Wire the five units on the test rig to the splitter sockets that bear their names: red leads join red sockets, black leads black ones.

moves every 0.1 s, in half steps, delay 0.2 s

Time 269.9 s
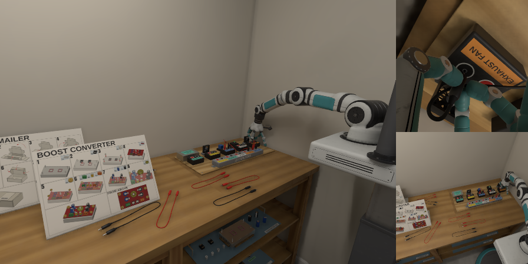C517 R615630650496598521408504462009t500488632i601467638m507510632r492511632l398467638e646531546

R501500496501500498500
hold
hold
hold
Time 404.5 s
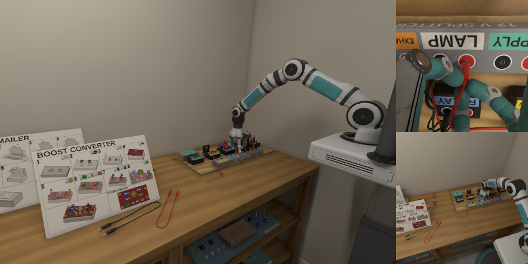C517 R569625581506600506405504531007t500489633i611464631m507510635r493509633l387464629e619498519

Rr504495501
Rt500507496i500500499m495495496r503497496l502500502
Rt500507497i499500501l504501504
Rt500507496i497501503l506502505
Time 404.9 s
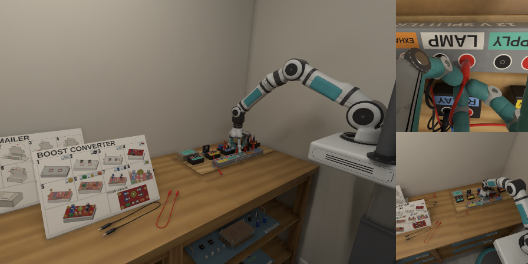C517 R569625581506600506405504531005t500488633i611464631m508509633r495505636l387464629e619498519

R503502492t500505497i497501502m496495497r503498496l506502505
R505504489t500504497m496495497
R506510492t500505496m496495496r503498497l505502504
R504516498i496502503m496495496l505502504
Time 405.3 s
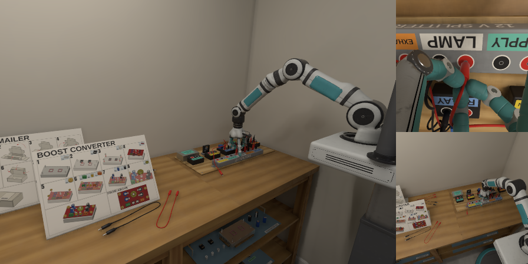C517 R569625581505600506405503531003t500490633i607465634m507509633r495505632l393465634e619497519

R503522499t500506496i495502504m495494496r503497497
R504528498m495494496
R507532497t500507496i496501502m495493495r504496496l502500501
R507534497i497501502
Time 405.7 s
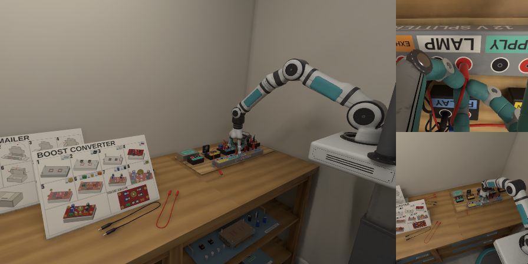C517 R569626580505600506405503531004t500490632i603467637m507509633r495506632l398467638e619498519

Rt500508496m494492495r504495496l502500501
R505530496t500509496i498500501m493492495r505495496l502501501
Rt500509495i498501501m493491494l503501502
Ri497501502r505494495l503501502
R505528496
R505516496t500510494i497501502m492490493r506493495l503501502
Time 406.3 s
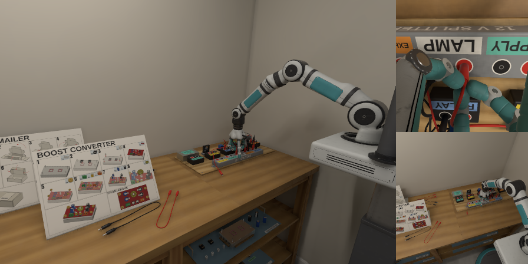C517 R569627581505600506405503531004t500490631i598468640m507510632r495506631l401468640e619499520

R505504496l502501501
R502500497t500506496i503499498m495494495r503497496l497499498
R502500497t500497499i511496492m500501498r498505499l489496492
R502496497t500491500i515495489m504506499r494510500l487496491
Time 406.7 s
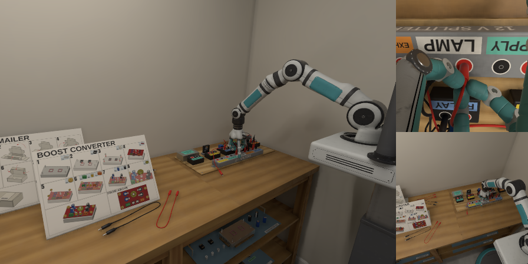C517 R569627580505600506405503531004t500490632i596469642m507509633r495506632l404469642e619499520

R501488498t500497502i514495489m500501500r498504502l488496491
R503482499t500496502m501502501r498504502l491497493
R503478499t500496501m502503501r497505502
R503466499t500492500m505506500r494509501
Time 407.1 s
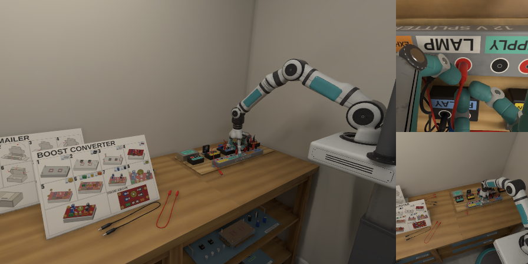C517 R569626580506600506405504531014t500485632i610464631m509512632r492512632l391464632e619498519

R503454499t500490500m507509500r491512500
R503450499t500489500m507510500r489514499
R503450499t500489501m507510501r488515500
R503462499r494507501
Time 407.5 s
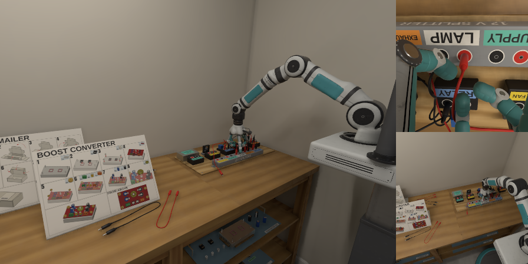C517 R569618580505600506405503531032t500476633i613463629m513518632r486521633l388464630e620494518

R503476499m503504501r500500502
R503488499
hold
hold
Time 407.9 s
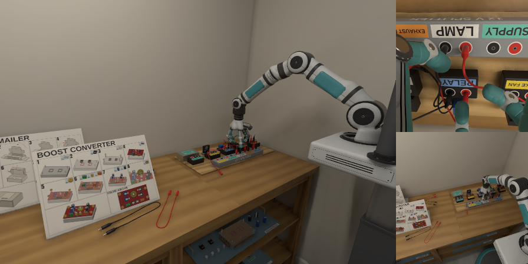C517 R569611580506600506405503531052t500467634i613463629m519526633r479529634l388464630e622490516

hold
hold
R496500485499506502500t500502499m499499499r501498499
R486502467499516502500t500505499m497496499r503496499
R472506438501528503500
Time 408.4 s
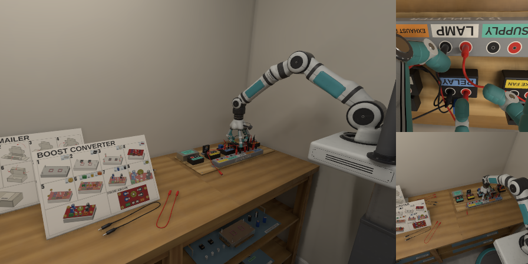C517 R569611580506600506405503531050t500467634i613463629m519527634r480527634l388464630e622489516

R460510413499540504500
R453520398498546506500m498497500r502497500
R454528396498548506500
R456538398499548504500t500496501m500499500r501499500
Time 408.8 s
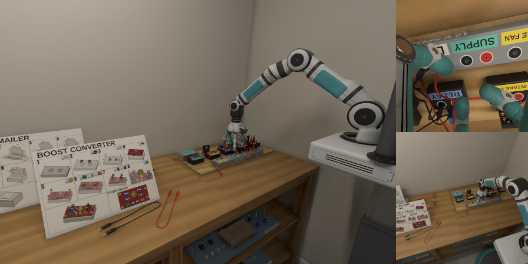C517 R561613565504600504415501552041t500472633i613463629m517523633r483523633l388464630e619487510

R455544399498548503500t500502500m500499500r501499500
R455546399497548505500
R454546401497546505500
R458546406498544503500
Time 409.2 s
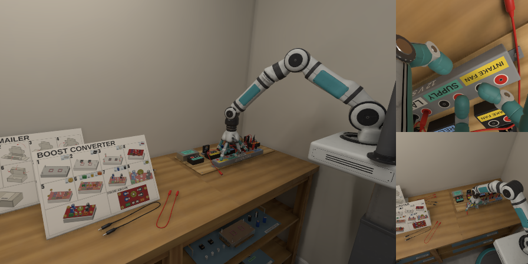C517 R551622543503600502439500579039t500471633i613463629m516521633r484522633l388464630e612488502

R461544415498540503500
R472534438498530503500
R485522461498518503500
R497510483499508502500
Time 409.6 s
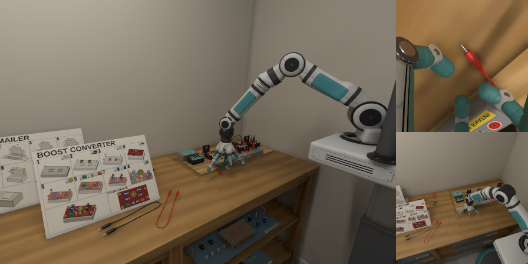C517 R542632524501600500466500594036t500474633i613463629m516521633r485521633l388464630e604493495

R501502496
hold
hold
R504514501500488500500
R507532500500478500500
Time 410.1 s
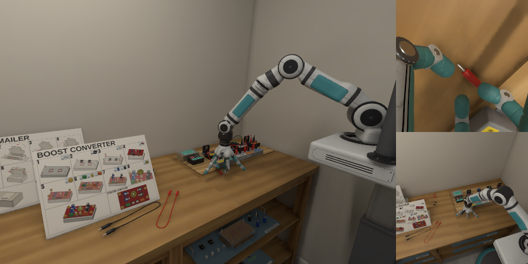C517 R540635520500600500471500596036t500474633i613463629m516521633r485521633l388464630e602495493

R507538500500480500500
R504530501501486503500
R503520499501492503500
R503510499
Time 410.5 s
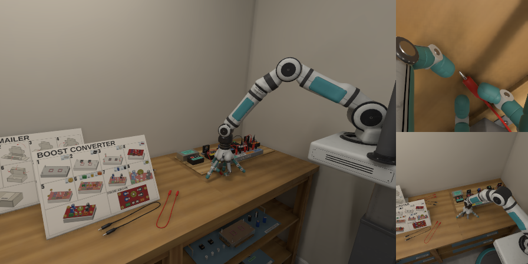C517 R541640520501600500460500592036t500474633i613463629m516521633r485521633l388464630e600499494

R503504499500500500500
hold
hold
Rt500501500m499499500r501498500
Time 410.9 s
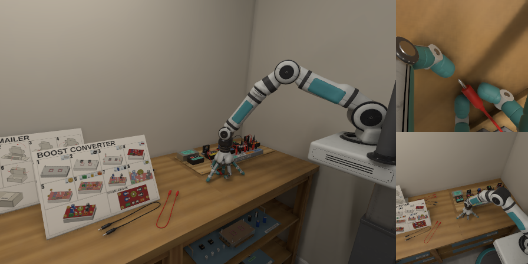C517 R541644520500600500457500590036t500474633i613463629m516521633r485521633l388464630e599501494

Rt500505500m497496500r503496500
Rt500502500m498498500r501498499
Rt500502499i498501502m498498499r502498498l500500499
Rt500501500i500501500m499499500r501498500l499500499
Rt500501499m499499499r501499499
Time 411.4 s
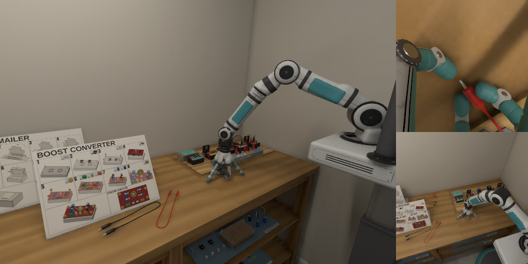C517 R541644520500600500457500590030t500477633i613463629m514518633r486519633l388464630e599501494

Rt500503499i497501503m498498499r502498499l499500499
Rt500502498i495501505m498498498l503501502
Rt500502499i494501505m498498499r502498499l505502504
Rt500502499i494502505m498498499l505501504
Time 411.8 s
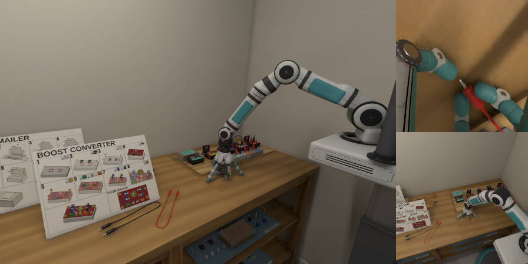C517 R541644520500600500457500590027t500479632i611464630m513517632r487517632l391465632e599501494

Rt500501500i494502505l503501502
Rt500501500i494502505r502499499
Rt500498502i504499496m500501501r500501501l490497491
Ri507498494m500502502r500502502l489496490
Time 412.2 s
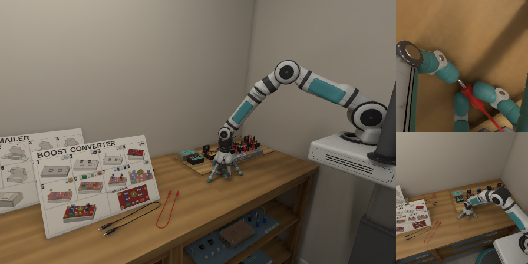C517 R541643520500600500457500590024t500481631i605466636m512516631r488516631l397466637e599501494

R509498494i509497492l488496489
R521494487l493498494
R538492475l497499497
R551492467i501500499
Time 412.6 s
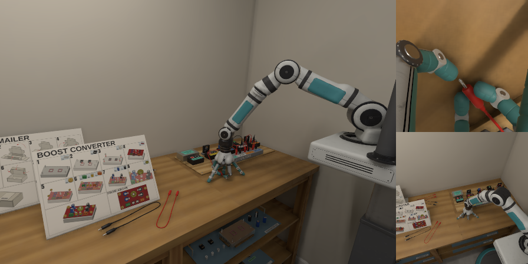C517 R542644520500600500457500590027t500479632i611464631m513517633r487517633l389464631e600501494

R556496461
R552498463m499500499r501500499
R540500474
R525502485t500498500m500502499r500501499
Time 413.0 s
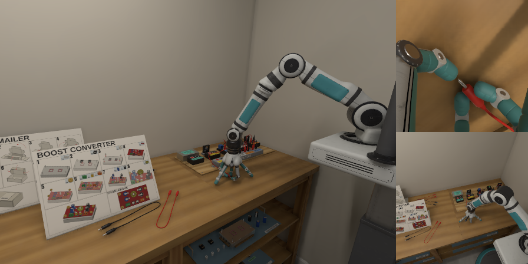C517 R552643513500600500457500590027t500479633i613464629m513517633r487518634l387463629e602494492

R512500493t500495500m502505499r498504499
Rm502505499r497505499
Rm502504500
Rm501501500r499501500
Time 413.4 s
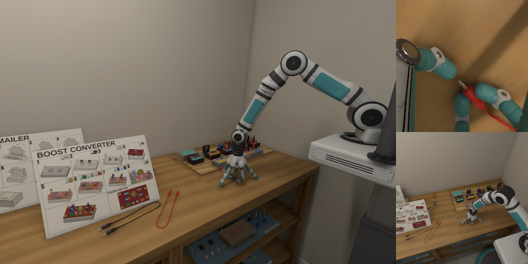C517 R556643510500600500457500590032t500476633i613464629m514520632r486519632l387463629e603492490

hold
Rm500499500
hold
hold
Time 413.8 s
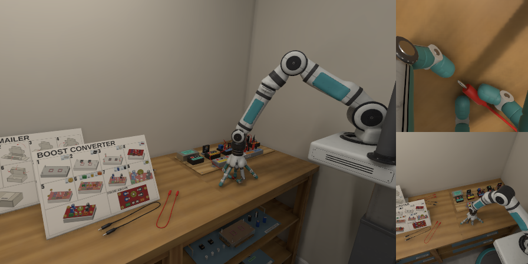C517 R556643510500600500457500590037t500474633i613464629m515522632r485522632l387463629e603492490

R503482499
R503466499
R503458499
R503460499
R503474499
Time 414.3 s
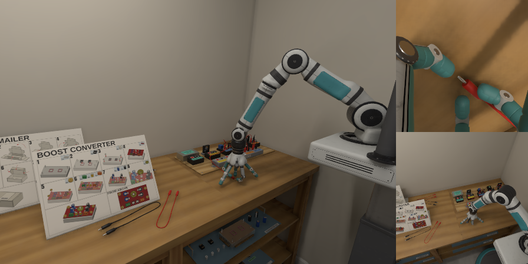C517 R556640510500600500457500590037t500474633i613464629m515521632r485521632l387463629e605489490

hold
hold
hold
R502498501500486500500t500503500m499497500r501498500
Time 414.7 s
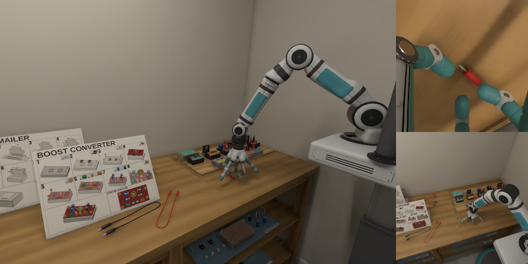C517 R556635510500600500457500590037t500474633i613464629m515521632r485521632l387463629e607486489

R501496503500470500500t500505500m498496500r502496500
R500496507500446500500
R498496511500426500500t500504500m497497500r503496500
R496496509500414500500t500500499m499500500r501500500
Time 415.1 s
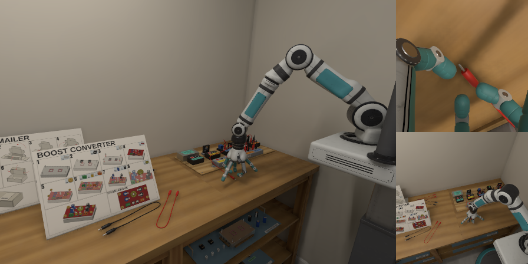C517 R556635510500600500444500583031t500477633i613464629m514519632r486519632l387463629e607486489

R496496509500410500500t500503498i496501503m498498499r502498499l504502504
R498496511501408498500t500501500i500499500m499499500r501499500l500501500
R497496512499408497500t500501500i499500500l501500501
R496498509498412499500t500502499i495502504m499498499r501498499l505501504
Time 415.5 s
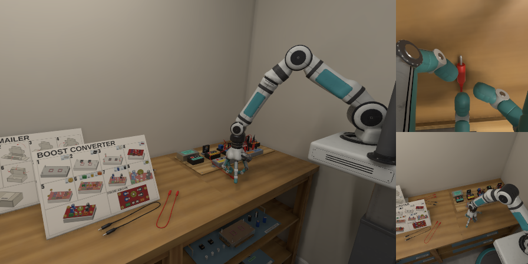C517 R555634512500600500406500533025t500480631i611464631m512517632r488517632l389464630e607486490

R496502509500418500500t500500501i501500499m501500500r499500500l499499499
R498504506500440500500m500500501r500500501
R501504503500464500500
R502502501500484500500
